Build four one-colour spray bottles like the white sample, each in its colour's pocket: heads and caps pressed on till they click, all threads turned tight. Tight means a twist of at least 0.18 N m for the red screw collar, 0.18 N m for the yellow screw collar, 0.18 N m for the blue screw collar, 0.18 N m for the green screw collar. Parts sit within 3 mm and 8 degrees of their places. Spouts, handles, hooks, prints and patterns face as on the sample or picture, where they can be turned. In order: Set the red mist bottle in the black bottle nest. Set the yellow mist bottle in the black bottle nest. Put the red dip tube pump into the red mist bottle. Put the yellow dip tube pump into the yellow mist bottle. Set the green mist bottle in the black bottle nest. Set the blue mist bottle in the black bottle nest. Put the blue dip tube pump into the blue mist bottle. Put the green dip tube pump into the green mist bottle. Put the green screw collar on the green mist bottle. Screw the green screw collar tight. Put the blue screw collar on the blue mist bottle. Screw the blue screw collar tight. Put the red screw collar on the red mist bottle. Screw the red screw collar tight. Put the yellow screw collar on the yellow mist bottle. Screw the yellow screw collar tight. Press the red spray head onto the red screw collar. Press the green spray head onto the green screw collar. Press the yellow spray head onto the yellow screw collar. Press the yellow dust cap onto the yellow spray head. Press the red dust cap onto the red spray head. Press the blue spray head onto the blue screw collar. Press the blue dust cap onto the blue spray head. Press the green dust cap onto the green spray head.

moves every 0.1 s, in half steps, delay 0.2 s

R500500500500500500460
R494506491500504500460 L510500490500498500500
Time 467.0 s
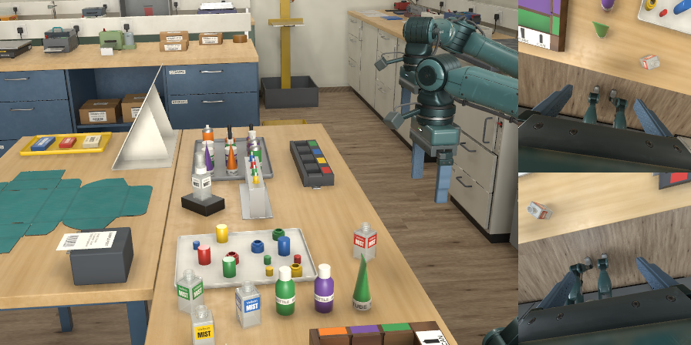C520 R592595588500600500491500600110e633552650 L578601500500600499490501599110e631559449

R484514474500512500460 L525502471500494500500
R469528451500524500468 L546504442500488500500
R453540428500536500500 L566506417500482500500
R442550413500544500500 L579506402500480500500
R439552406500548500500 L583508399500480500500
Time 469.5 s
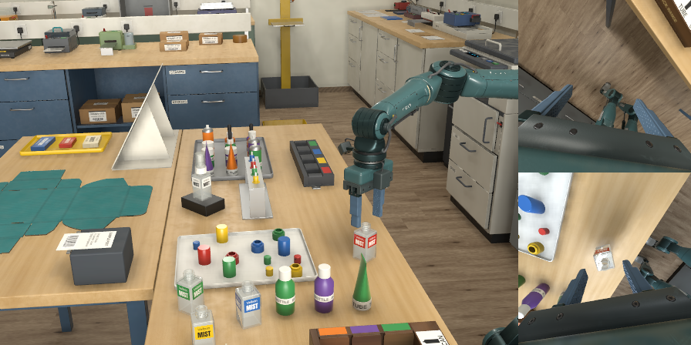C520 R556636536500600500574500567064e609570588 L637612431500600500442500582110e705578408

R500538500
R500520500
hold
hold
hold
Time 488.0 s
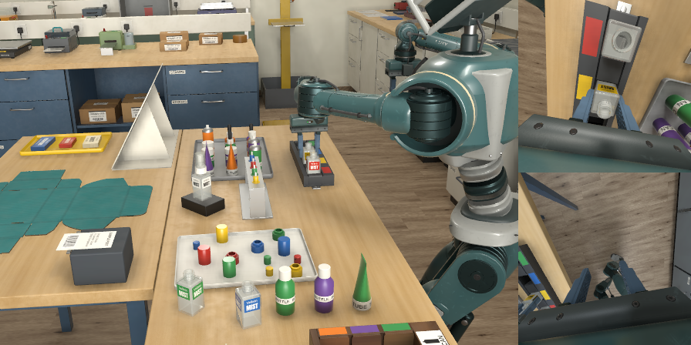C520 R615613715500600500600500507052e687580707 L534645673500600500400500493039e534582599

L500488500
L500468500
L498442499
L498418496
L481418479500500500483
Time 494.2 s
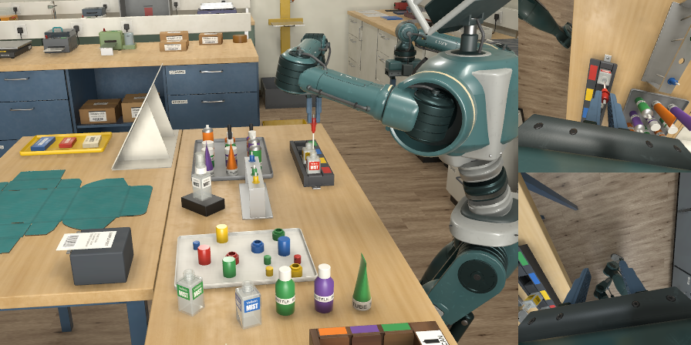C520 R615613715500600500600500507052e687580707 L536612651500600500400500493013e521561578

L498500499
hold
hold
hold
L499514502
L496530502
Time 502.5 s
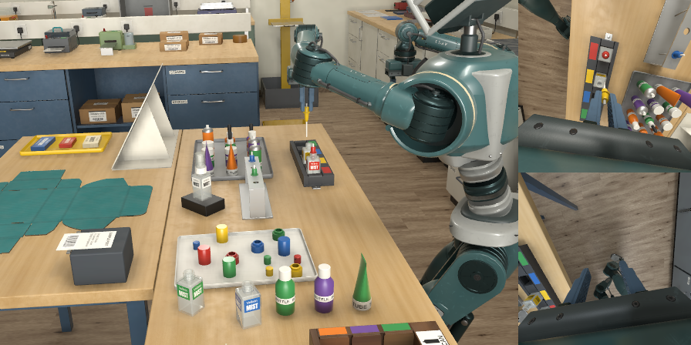C520 R615613715500600500600500507052e687580707 L533607669499600500400499494013e533561595

L499504502500500500500
L500500500
hold
hold
hold
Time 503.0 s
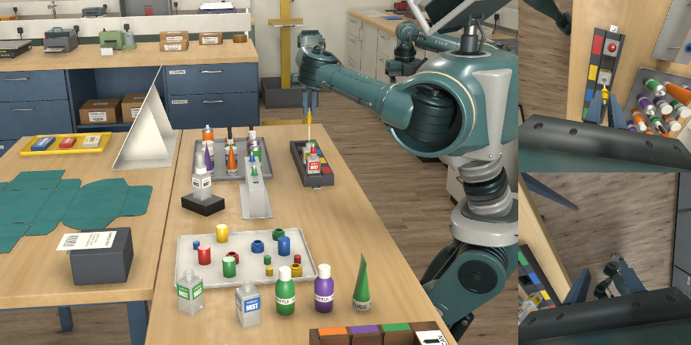C520 R615613715500600500600500507052e687580707 L535612673499600500400499494013e535563598

hold
L499514502
L498528503
L499542502
L500550500
L500554500
L500552500
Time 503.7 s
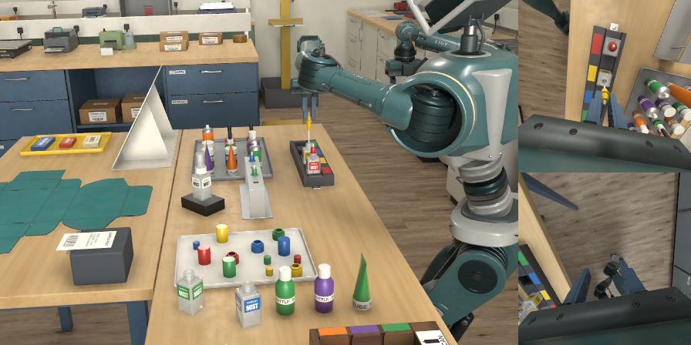C520 R615613715500600500600500507052e687580707 L534617673499600500400499494013e535566598

L502548501
L502542501
L500536500
L500526500
L500514500
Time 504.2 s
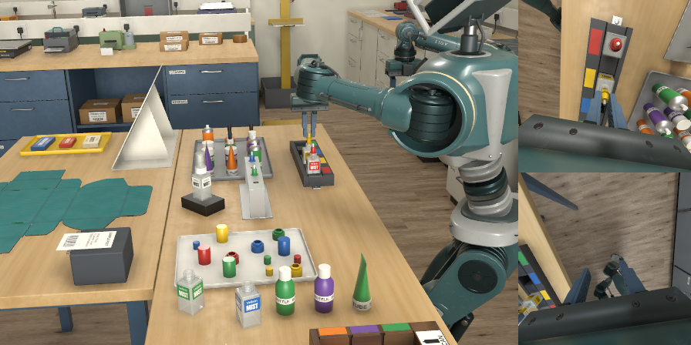C520 R615613715500600500600500507052e687580707 L534631673499600500400499494013e533573598

hold
L500502500
hold
L500502500500500500514
hold
hold
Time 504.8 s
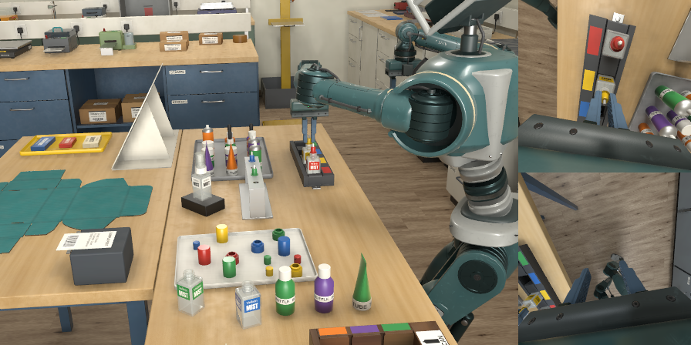C520 R615613715500600500600500507052e687580707 L534633673499600500400499494013e533574598

L500500500
L500496500
L500476500
L498454496
L490438473
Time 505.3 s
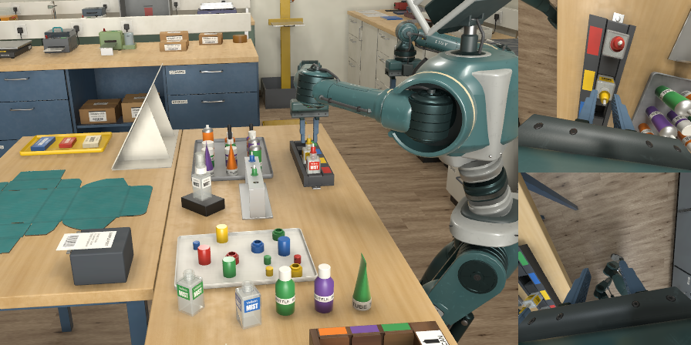C520 R615613715500600500600500507052e687580707 L534633673499600500400499494027e533574598

L479438446500500500538
L465462414e438466417
L457488391
L454504382
L453506379
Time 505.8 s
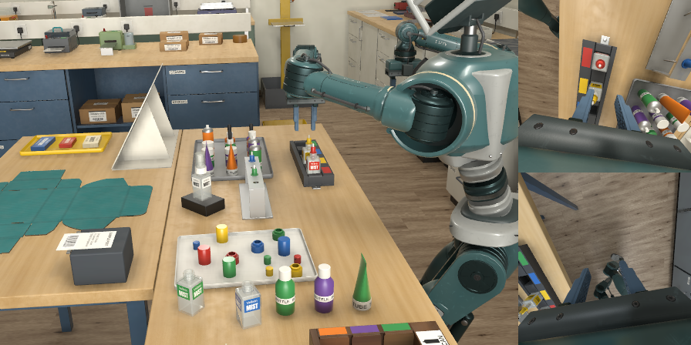C520 R615613715500600500600500507052e687580707 L529620660498600500400498494043e525566588

L453506379
L452506381
L452508381
L453508379
L453506379
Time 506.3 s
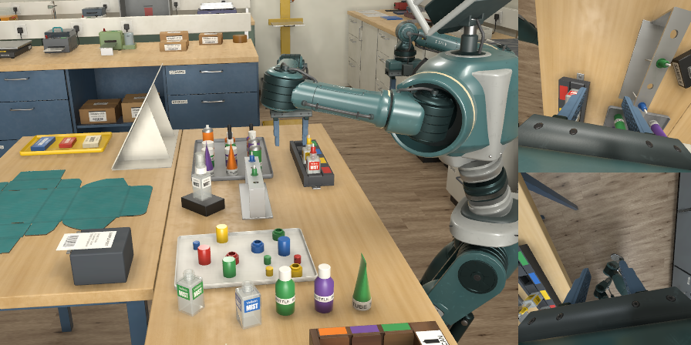C520 R615613715500600500600500507052e687581707 L518622628499600501400499494065e512565557

L453506379e508506381
L452506381e519502383
L454504382
L454506382
L454504382
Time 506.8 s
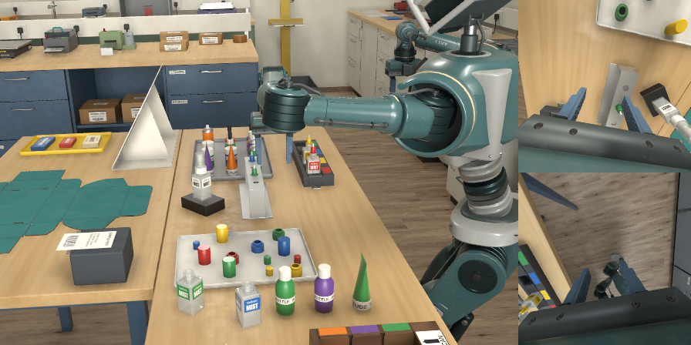C520 R615613715500600500600500507052e687580707 L506623596499600500400499494065e513567525

L454506382
L454504382
L454504382
L454504382
L452506381
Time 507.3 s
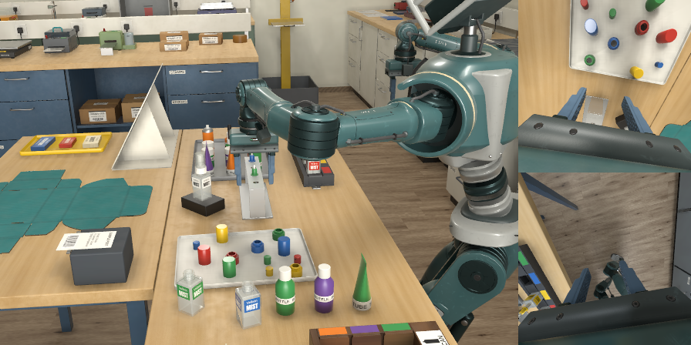C520 R615613715500600500600500507052e687581707 L493625562500600501400500494065e527573495

L454506382
L454504382
L455504380
L454506382
L452506381
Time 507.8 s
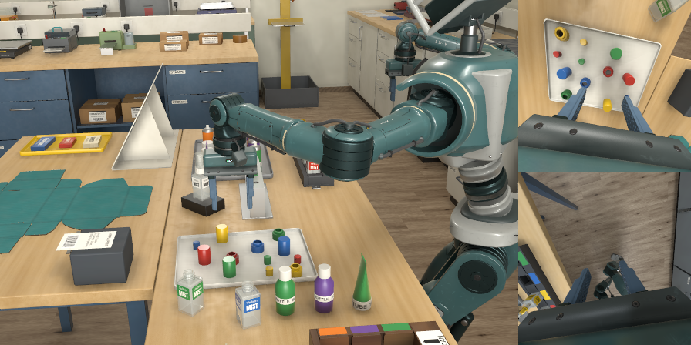C520 R615613715500600500600500507052e687581707 L482626533500600501400500494065e537576484

L452504381
L454504382
L454506385
L457510394
L470524425
